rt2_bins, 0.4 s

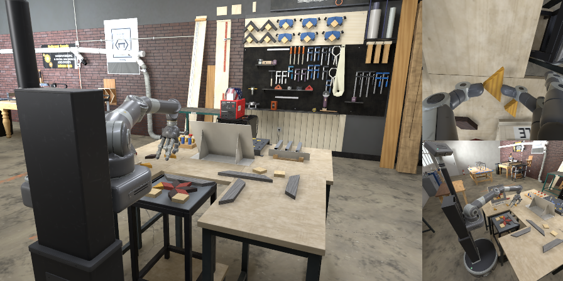R 780 198 69, -7 0 -100, -100 -3 7, 32, tips 0 -29 158, 30 111 168, 0 26 160, -30 111 168. Base. Camera -596 -610 543, 90 36 -24, 38 -93 1

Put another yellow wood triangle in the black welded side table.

0 97 101 128 128 127 165 226 128 128 128 128 129 128 128 129 128 128 130 127 128 128 128
